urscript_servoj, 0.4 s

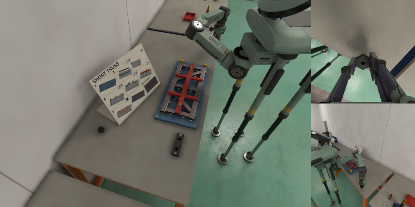R joints 34 111 87 106 69 87 -153, 232 -473 51, 0 0 -100, 23 -97 0, 32. Torso joints 573. Base. Camera 763 918 919, -2 -65 -76, -100 3 0
servoj([0.5854, 1.9406, 1.5191, 1.8546, 1.2055, 1.5143, -2.6712])
rq_move(187)
set_torso([0.573])
set_base([0.000, 0.000, 0.0000])

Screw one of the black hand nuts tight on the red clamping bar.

servoj([0.4151, 1.9621, 1.3286, 1.9612, 1.1197, 1.6328, -2.8270])
rq_move(206)
set_torso([0.575])
